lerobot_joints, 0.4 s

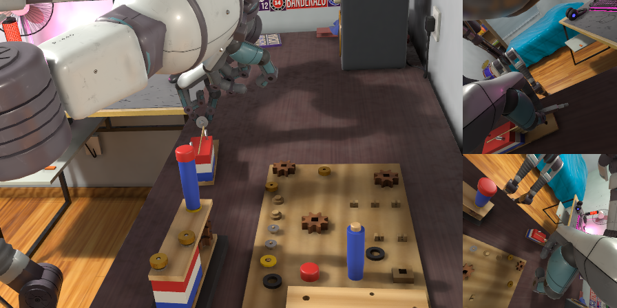R joints 111 46 -80 105 110 -74 -109, 696 -82 259, 50 29 -82, -82 47 -34, 13, tips 24 35 133, 26 82 135, 8 54 93. L joints 103 47 -91 103 109 -102 -123, 569 212 82, 2 -1 -100, 100 -1 2, 0, tips 21 -45 152, 24 -72 154, 9 -55 79. Torso joints 453. Base. Camera 666 -1069 634, -2 89 -46, 100 -2 -10
{"right_j1.pos": 111.3, "right_j2.pos": 46.4, "right_j3.pos": -79.8, "right_j4.pos": 104.6, "right_j5.pos": 109.9, "right_j6.pos": -74.4, "right_j7.pos": -108.6, "right_grip.pos": 11, "right_thumb_x.pos": 24.1, "right_thumb_y.pos": 34.7, "right_thumb_z.pos": 133.2, "right_index_x.pos": 26.0, "right_index_y.pos": 82.1, "right_index_z.pos": 135.1, "right_middle_x.pos": 8.2, "right_middle_y.pos": 54.1, "right_middle_z.pos": 92.9, "left_j1.pos": 102.8, "left_j2.pos": 47.0, "left_j3.pos": -90.8, "left_j4.pos": 103.1, "left_j5.pos": 108.7, "left_j6.pos": -101.7, "left_j7.pos": -122.6, "left_grip.pos": 0, "left_thumb_x.pos": 21.0, "left_thumb_y.pos": -45.0, "left_thumb_z.pos": 152.4, "left_index_x.pos": 24.3, "left_index_y.pos": -71.8, "left_index_z.pos": 153.8, "left_middle_x.pos": 8.6, "left_middle_y.pos": -54.8, "left_middle_z.pos": 79.1, "t1.pos": 452.9, "forward.pos": 0.0, "left.pos": 0.0, "turn_left.pos": 0.0}

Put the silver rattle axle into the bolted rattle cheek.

{"right_j1.pos": 111.4, "right_j2.pos": 46.4, "right_j3.pos": -79.8, "right_j4.pos": 104.7, "right_j5.pos": 109.9, "right_j6.pos": -74.5, "right_j7.pos": -108.5, "right_grip.pos": 11, "right_thumb_x.pos": 24.2, "right_thumb_y.pos": 35.2, "right_thumb_z.pos": 133.6, "right_index_x.pos": 26.0, "right_index_y.pos": 82.2, "right_index_z.pos": 135.1, "right_middle_x.pos": 8.0, "right_middle_y.pos": 54.5, "right_middle_z.pos": 92.9, "left_j1.pos": 106.6, "left_j2.pos": 38.7, "left_j3.pos": -91.1, "left_j4.pos": 90.9, "left_j5.pos": 121.2, "left_j6.pos": -100.8, "left_j7.pos": -91.6, "left_grip.pos": 0, "left_thumb_x.pos": 23.8, "left_thumb_y.pos": -60.1, "left_thumb_z.pos": 147.4, "left_index_x.pos": 26.2, "left_index_y.pos": -58.1, "left_index_z.pos": 149.1, "left_middle_x.pos": 8.6, "left_middle_y.pos": -54.6, "left_middle_z.pos": 79.0, "t1.pos": 452.1, "forward.pos": 0.1, "left.pos": 0.0, "turn_left.pos": 0.0}
